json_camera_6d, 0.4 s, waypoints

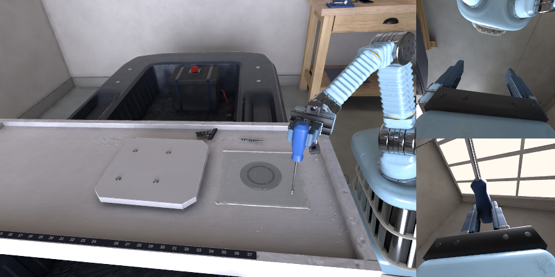R 196 -5 565, -54 36 -76, 84 26 -47, 28. L 819 -76 585, 7 80 59, 99 2 -14, 94. Camera 1298, -7 -81 -59
{"right": {"position": [0.196, -0.005, 0.565], "rotation": [-0.027, 0.897, 0.440, 0.844, 0.257, -0.472], "gripper": 0.028}, "left": {"position": [0.819, -0.076, 0.585], "rotation": [0.127, -0.593, 0.795, 0.990, 0.022, -0.142], "gripper": 0.094}}

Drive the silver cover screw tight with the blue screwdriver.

{"right": {"position": [0.196, -0.003, 0.565], "rotation": [0.031, 0.903, 0.429, 0.980, 0.057, -0.191], "gripper": 0.000}, "left": {"position": [0.819, -0.076, 0.585], "rotation": [0.127, -0.592, 0.796, 0.990, 0.022, -0.142], "gripper": 0.094}}
